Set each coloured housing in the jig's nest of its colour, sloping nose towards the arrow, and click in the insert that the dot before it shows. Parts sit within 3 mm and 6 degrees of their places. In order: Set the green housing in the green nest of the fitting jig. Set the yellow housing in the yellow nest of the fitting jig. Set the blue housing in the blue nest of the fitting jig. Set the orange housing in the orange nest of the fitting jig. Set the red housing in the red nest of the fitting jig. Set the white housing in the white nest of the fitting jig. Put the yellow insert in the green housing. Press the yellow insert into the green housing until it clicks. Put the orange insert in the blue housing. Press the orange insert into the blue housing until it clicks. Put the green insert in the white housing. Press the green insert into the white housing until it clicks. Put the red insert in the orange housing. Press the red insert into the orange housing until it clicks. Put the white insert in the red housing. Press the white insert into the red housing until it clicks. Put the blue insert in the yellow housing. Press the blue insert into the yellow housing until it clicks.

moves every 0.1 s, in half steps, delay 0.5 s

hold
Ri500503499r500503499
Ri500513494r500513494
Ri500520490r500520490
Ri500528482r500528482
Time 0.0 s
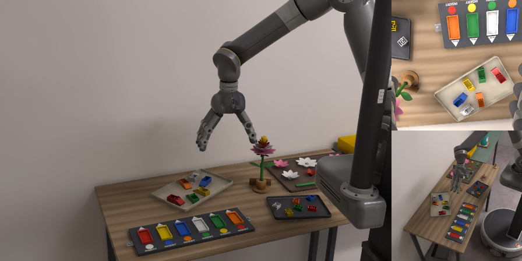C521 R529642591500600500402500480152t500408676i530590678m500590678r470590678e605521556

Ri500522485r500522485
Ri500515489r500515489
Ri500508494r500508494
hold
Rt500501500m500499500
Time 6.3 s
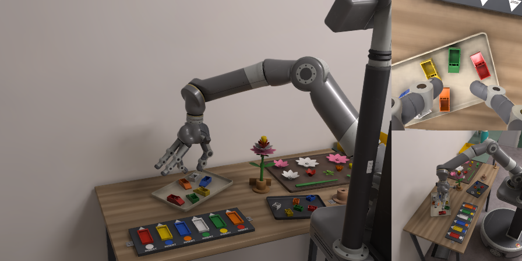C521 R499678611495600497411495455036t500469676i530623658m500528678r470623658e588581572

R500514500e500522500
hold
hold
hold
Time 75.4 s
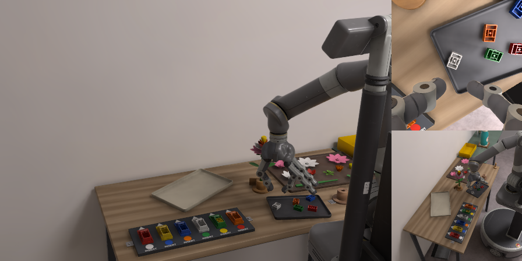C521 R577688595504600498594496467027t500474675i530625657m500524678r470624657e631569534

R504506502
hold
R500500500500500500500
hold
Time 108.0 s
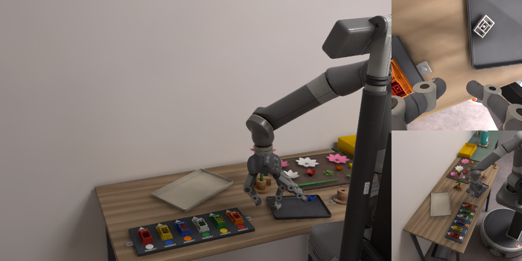C521 R564691579508600499599492485027t500473676i530619662m500523678r470625657e627569533

R502502506501502502500
Ri500503497
hold
hold
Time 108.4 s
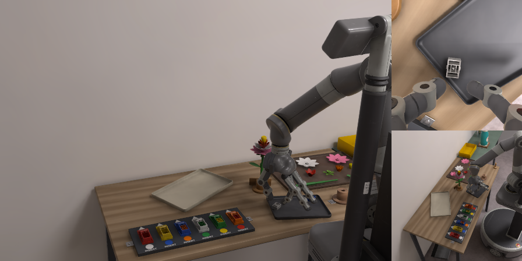C521 R575698594501600499581498441028t500473676i530623658m500524678r470625657e626569535

R505502494497498495500
R510502490494498492500
R510502490494500492500
R510504493495500493500
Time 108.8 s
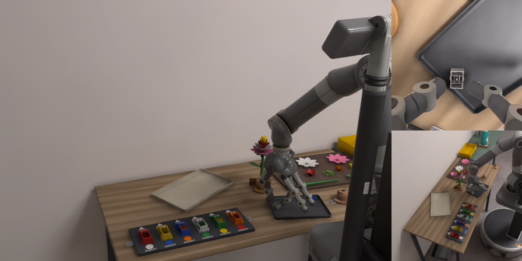C521 R575700597500600500577500437028t500473676i530622660m500524678r470625657e625570536

R505508497497500495500
R503510498
R505506494
R510502490
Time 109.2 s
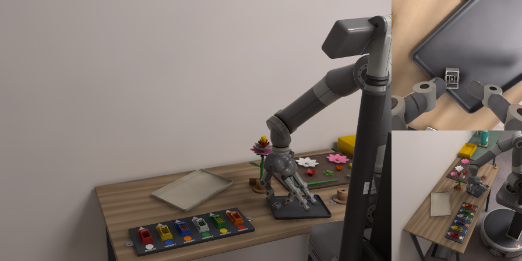C521 R577700595504600497578495437028t500473676i530622659m500524678r470625657e624570537

R518500487
R521500485
R518500484
R512500489
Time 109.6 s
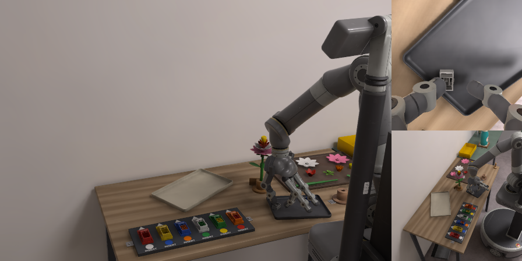C521 R578701594507600495578492437028t500473676i530622659m500524678r470625657e622570538

R502500499502500503500
R491498509505500507500
R486498512506500508500
R485500510506500508500
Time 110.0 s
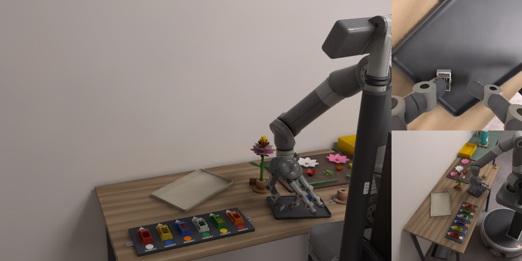C521 R582701591506600495578492437028t500473676i530622659m500524678r470625657e626570536

R492500506
hold
hold
hold
